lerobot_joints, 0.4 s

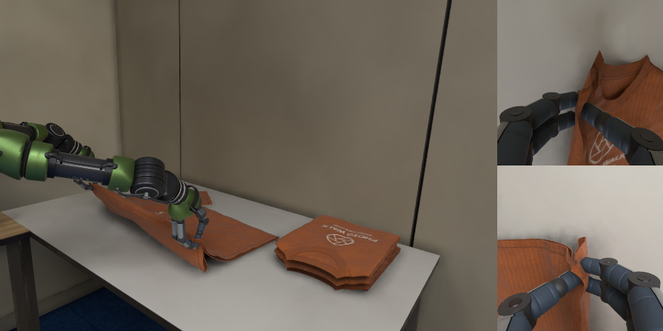R joints 19 -18 95 44 -30 126, 440 -288 94, 29 3 -96, -95 -9 -29, 0, tips 0 -6 142, 12 9 144, -12 8 144. L joints 30 -24 100 44 -30 126, 388 333 99, 27 2 -96, 96 9 27, 0, tips 0 8 143, 12 -9 144, -12 -9 144. Torso joints 791. Base. Camera -35 -1009 510, 65 72 -24, 75 -66 4
{"right_j1.pos": 19.1, "right_j2.pos": -18.4, "right_j3.pos": 94.8, "right_j4.pos": 44.5, "right_j5.pos": -29.5, "right_j6.pos": 125.6, "right_grip.pos": 0, "right_thumb_x.pos": 0.0, "right_thumb_y.pos": -6.3, "right_thumb_z.pos": 142.0, "right_index_x.pos": 11.5, "right_index_y.pos": 8.6, "right_index_z.pos": 144.2, "right_middle_x.pos": -11.5, "right_middle_y.pos": 8.2, "right_middle_z.pos": 144.1, "left_j1.pos": 29.6, "left_j2.pos": -23.8, "left_j3.pos": 99.7, "left_j4.pos": 43.8, "left_j5.pos": -29.8, "left_j6.pos": 126.3, "left_grip.pos": 0, "left_thumb_x.pos": 0.0, "left_thumb_y.pos": 8.3, "left_thumb_z.pos": 142.5, "left_index_x.pos": 11.5, "left_index_y.pos": -8.8, "left_index_z.pos": 144.3, "left_middle_x.pos": -11.5, "left_middle_y.pos": -9.3, "left_middle_z.pos": 144.1, "t1.pos": 791.1, "forward.pos": 0.0, "left.pos": 0.0, "turn_left.pos": 0.0}

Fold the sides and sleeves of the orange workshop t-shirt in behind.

{"right_j1.pos": 19.8, "right_j2.pos": -19.0, "right_j3.pos": 93.6, "right_j4.pos": 43.1, "right_j5.pos": -30.1, "right_j6.pos": 125.6, "right_grip.pos": 0, "right_thumb_x.pos": 0.0, "right_thumb_y.pos": 16.7, "right_thumb_z.pos": 127.5, "right_index_x.pos": 11.5, "right_index_y.pos": -9.8, "right_index_z.pos": 134.9, "right_middle_x.pos": -11.5, "right_middle_y.pos": -10.1, "right_middle_z.pos": 135.0, "left_j1.pos": 32.5, "left_j2.pos": -22.2, "left_j3.pos": 98.0, "left_j4.pos": 40.1, "left_j5.pos": -37.6, "left_j6.pos": 130.1, "left_grip.pos": 0, "left_thumb_x.pos": 0.0, "left_thumb_y.pos": -15.6, "left_thumb_z.pos": 127.6, "left_index_x.pos": 11.5, "left_index_y.pos": 10.7, "left_index_z.pos": 134.5, "left_middle_x.pos": -11.5, "left_middle_y.pos": 9.5, "left_middle_z.pos": 135.1, "t1.pos": 791.1, "forward.pos": 0.0, "left.pos": 0.0, "turn_left.pos": 0.0}
